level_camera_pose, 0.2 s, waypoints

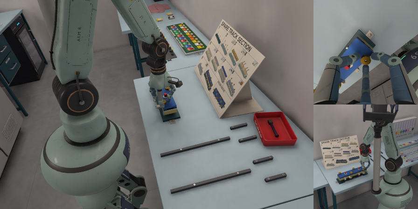R -50 588 734, 0 100 0, -91 0 -41, 31, tips 0 -23 146, 20 12 147, -20 12 147. Base. Camera 677, -8 63 77, 99 13 0
R488647434500600500409500459031t500500500i500500500m500500500 B500500500

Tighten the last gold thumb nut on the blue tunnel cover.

R488647434500600500409500459024t500504500i495497500m504497500
